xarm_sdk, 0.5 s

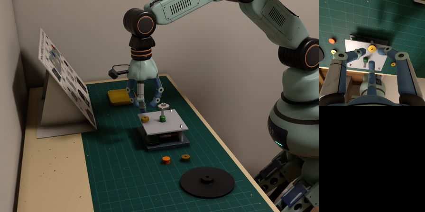R 561 139 115, -1 0 -100, -34 -94 1, 34, tips 0 -25 146, 22 12 146, -22 12 146. Base. Camera 779 1306 621, -20 -90 -40, -97 23 -3
arm.set_servo_cartesian([560.8, 138.9, 115.3, 179.6, 0.3, -19.7])
arm.set_gripper_position(201)
arm.move_thumb(0.0, -24.6, 146.4)
arm.move_index(21.9, 12.0, 146.4)
arm.move_middle(-21.8, 12.1, 146.1)
base.move(0.0, 0.0, 0.0)

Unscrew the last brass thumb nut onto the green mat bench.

arm.set_servo_cartesian([560.5, 138.8, 78.2, 179.7, 0.3, -19.7])
arm.set_gripper_position(150)
arm.move_thumb(0.0, -19.6, 146.4)
arm.move_index(17.9, 10.0, 146.4)
arm.move_middle(-17.8, 10.1, 146.1)
